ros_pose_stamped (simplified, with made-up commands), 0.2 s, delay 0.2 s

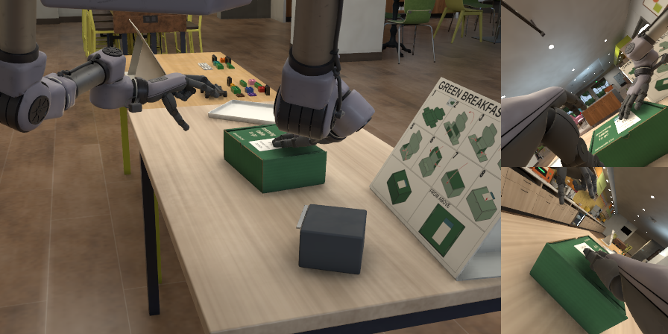R 560 -75 845, 13 16 -98, 59 78 21, 31, tips 56 104 74, 30 144 96, 5 156 99, -20 146 95, -44 120 88. L 543 181 969, 49 -51 -70, -49 50 -71, 89, tips 15 5 124, 25 -100 125, 5 -99 125, -11 -40 66, -27 -38 59. Base. Camera -727 -390 1345, 88 30 -35, 33 -94 1
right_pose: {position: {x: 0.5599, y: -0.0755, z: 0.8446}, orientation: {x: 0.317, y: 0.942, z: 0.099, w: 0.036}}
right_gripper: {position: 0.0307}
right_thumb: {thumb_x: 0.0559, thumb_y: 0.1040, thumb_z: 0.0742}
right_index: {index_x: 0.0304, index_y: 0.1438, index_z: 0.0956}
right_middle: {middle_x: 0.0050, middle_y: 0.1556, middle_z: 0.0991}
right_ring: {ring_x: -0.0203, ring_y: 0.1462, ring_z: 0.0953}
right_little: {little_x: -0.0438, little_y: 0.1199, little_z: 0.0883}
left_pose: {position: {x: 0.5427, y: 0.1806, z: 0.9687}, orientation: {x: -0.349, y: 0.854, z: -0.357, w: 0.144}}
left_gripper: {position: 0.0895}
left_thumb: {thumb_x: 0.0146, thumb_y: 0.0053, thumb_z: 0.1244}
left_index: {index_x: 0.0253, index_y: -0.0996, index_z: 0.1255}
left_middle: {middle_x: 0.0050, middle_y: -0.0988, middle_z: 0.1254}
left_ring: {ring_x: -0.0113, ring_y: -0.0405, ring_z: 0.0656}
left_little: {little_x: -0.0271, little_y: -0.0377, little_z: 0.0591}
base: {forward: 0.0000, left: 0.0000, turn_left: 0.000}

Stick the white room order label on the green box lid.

right_pose: {position: {x: 0.5480, y: -0.0680, z: 0.8540}, orientation: {x: 0.315, y: 0.947, z: 0.067, w: 0.016}}
right_gripper: {position: 0.0118}
right_thumb: {thumb_x: 0.0559, thumb_y: 0.1042, thumb_z: 0.0743}
right_index: {index_x: 0.0303, index_y: 0.1421, index_z: 0.0979}
right_middle: {middle_x: 0.0050, middle_y: 0.1404, middle_z: 0.1148}
right_ring: {ring_x: -0.0196, ring_y: 0.1444, ring_z: 0.0976}
right_little: {little_x: -0.0438, little_y: 0.1221, little_z: 0.0850}
left_pose: {position: {x: 0.5417, y: 0.1816, z: 0.9684}, orientation: {x: -0.349, y: 0.854, z: -0.357, w: 0.144}}
left_gripper: {position: 0.0960}
left_thumb: {thumb_x: 0.0154, thumb_y: 0.0124, thumb_z: 0.1233}
left_index: {index_x: 0.0258, index_y: -0.1045, index_z: 0.1249}
left_middle: {middle_x: 0.0050, middle_y: -0.1068, middle_z: 0.1254}
left_ring: {ring_x: -0.0116, ring_y: -0.0405, ring_z: 0.0648}
left_little: {little_x: -0.0271, little_y: -0.0378, little_z: 0.0589}
base: {forward: 0.0002, left: 0.0002, turn_left: 0.001}
